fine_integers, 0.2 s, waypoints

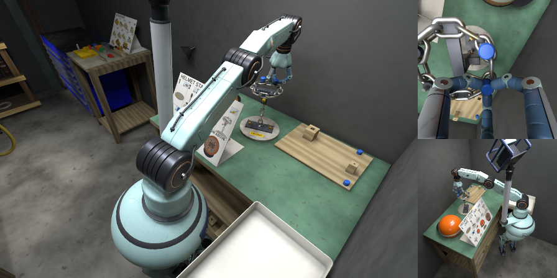R 368 585 258, -1 7 -100, 75 66 4, 16, tips 0 -16 132, 14 7 131, -15 8 132. Base. Camera 144 -386 738, -7 75 -66, 100 9 -1
36842,58537,25758,-12700,-28329,-870,1602,0,-1580,13221,1357,729,13069,-1474,812,13198,0,0,0

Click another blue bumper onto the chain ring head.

36857,58558,26038,-12694,-28298,-925,150,0,-681,12622,258,128,12269,-274,111,12298,7,2,0
